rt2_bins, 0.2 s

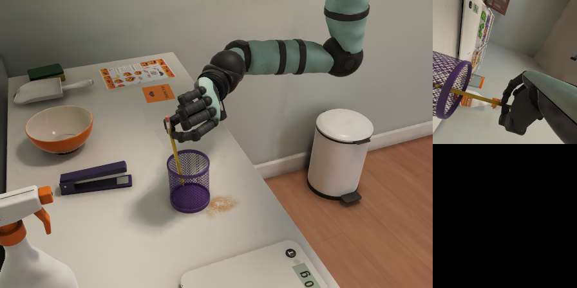R 189 -419 1001, 25 -95 -19, 94 20 28, 0, tips 15 38 108, 21 53 110, 5 45 64, -12 42 58, -28 39 53. Base. Camera 785 -536 1430, -76 26 -60, 33 94 0

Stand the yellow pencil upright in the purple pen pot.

0 129 126 108 126 128 128 255 128 128 128 128 128 128 128 128 128 128 128 128 128 128 128 128 128 128
